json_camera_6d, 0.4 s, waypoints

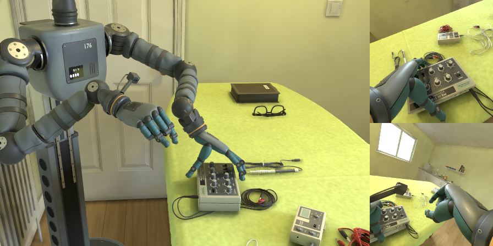R -38 42 883, 58 79 20, 57 -22 -79, 10, tips 15 29 125, 15 65 125, 6 43 74, -9 40 66, -21 39 60. L 87 157 1031, -6 100 2, -100 -6 -1, 96, tips 15 29 113, 21 -122 114, 4 -123 115, -12 -123 111, -31 -125 84. Camera 610, 2 -91 -42
{"right": {"position": [-0.038, 0.042, 0.883], "rotation": [0.574, -0.575, 0.582, 0.574, -0.224, -0.788], "gripper": 0.010, "thumb": [0.015, 0.029, 0.125], "index": [0.015, 0.065, 0.125], "middle": [0.006, 0.043, 0.074], "ring": [-0.009, 0.040, 0.066], "little": [-0.021, 0.039, 0.060]}, "left": {"position": [0.087, 0.157, 1.031], "rotation": [0.011, 0.018, -1.000, -0.998, -0.055, -0.012], "gripper": 0.096, "thumb": [0.015, 0.029, 0.113], "index": [0.021, -0.122, 0.114], "middle": [0.004, -0.123, 0.115], "ring": [-0.012, -0.123, 0.111], "little": [-0.031, -0.125, 0.084]}}

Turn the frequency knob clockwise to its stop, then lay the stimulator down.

{"right": {"position": [-0.038, 0.042, 0.883], "rotation": [0.569, -0.574, 0.589, 0.581, -0.228, -0.782], "gripper": 0.010, "thumb": [0.015, 0.030, 0.124], "index": [0.015, 0.065, 0.125], "middle": [0.006, 0.043, 0.074], "ring": [-0.010, 0.040, 0.066], "little": [-0.021, 0.039, 0.060]}, "left": {"position": [0.090, 0.099, 1.022], "rotation": [0.007, 0.017, -1.000, -0.999, -0.054, -0.008], "gripper": 0.096, "thumb": [0.015, 0.029, 0.114], "index": [0.021, -0.121, 0.114], "middle": [0.004, -0.123, 0.115], "ring": [-0.012, -0.123, 0.111], "little": [-0.030, -0.121, 0.088]}}
